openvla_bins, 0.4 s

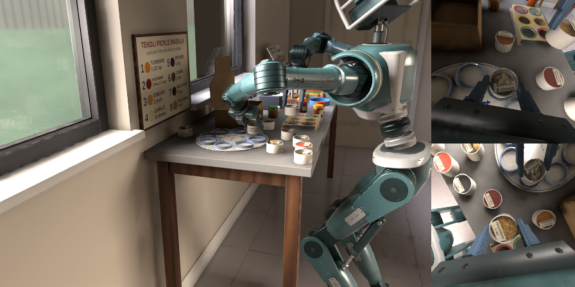R 305 -151 1505, -12 99 9, -82 -15 56, 57. L 150 -70 1487, 43 49 76, 81 15 -56, 57. Base. Camera 431, -3 -95 -30

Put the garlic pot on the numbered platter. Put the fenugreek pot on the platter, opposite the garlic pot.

128 128 128 128 128 128 120 128 134 130 128 128 128 118 128 128 128
